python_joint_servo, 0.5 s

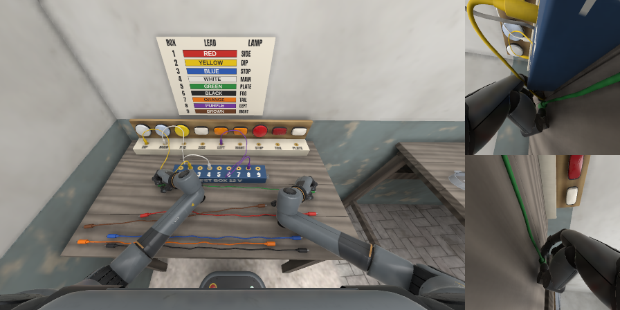R joints 6 47 -53 105 -28 -94 61, 461 -348 6, -4 -74 -67, 95 -23 19, 0, tips 16 36 107, 25 59 109, 6 44 66, -13 40 59. L joints 5 20 -32 91 -41 -96 52, 487 328 5, -22 64 -74, -84 -51 -19, 3, tips 17 -35 108, 26 -66 109, 6 -44 75, -13 -40 66. Torso joints 739. Base. Head 0 49. Camera 127 0 631, 66 0 -75, 0 -100 0
right.servo_j([0.113, 0.826, -0.923, 1.830, -0.487, -1.645, 1.068])
right.gripper.move(0.000)
right.move_thumb(0.016, 0.036, 0.107)
right.move_index(0.025, 0.059, 0.109)
right.move_middle(0.006, 0.044, 0.066)
right.move_ring(-0.013, 0.040, 0.059)
left.servo_j([0.089, 0.355, -0.561, 1.582, -0.711, -1.670, 0.913])
left.gripper.move(0.003)
left.move_thumb(0.017, -0.035, 0.108)
left.move_index(0.026, -0.066, 0.109)
left.move_middle(0.006, -0.044, 0.075)
left.move_ring(-0.013, -0.040, 0.066)
torso.move(0.739)
base.move(0.000, 0.000, 0.000)
head.move(0.000, 0.850)

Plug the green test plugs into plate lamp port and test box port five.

right.servo_j([0.114, 0.826, -0.925, 1.825, -0.484, -1.642, 1.066])
right.move_thumb(0.020, 0.049, 0.101)
right.move_index(0.024, 0.046, 0.101)
right.move_middle(0.006, 0.045, 0.063)
right.move_ring(-0.013, 0.042, 0.057)
left.servo_j([0.091, 0.353, -0.563, 1.573, -0.705, -1.669, 0.909])
left.gripper.move(0.000)
left.move_thumb(0.018, -0.038, 0.106)
left.move_index(0.026, -0.061, 0.108)
left.move_middle(0.006, -0.044, 0.074)
head.move(0.002, 0.850)
